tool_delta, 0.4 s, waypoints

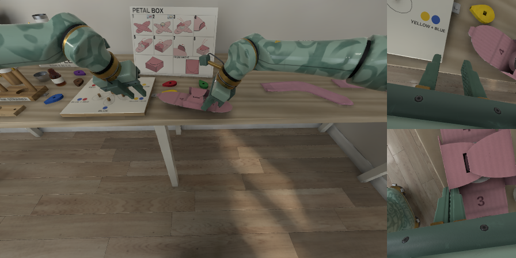R 41 323 397, -43 89 15, 23 -5 97, 1. L -192 278 408, 18 88 44, 98 -21 1, 34. Base. Head -1 48. Camera 377, 0 75 67, 100 0 0

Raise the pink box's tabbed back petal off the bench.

R494507497506501486499 L503506507 B500500500 E501499
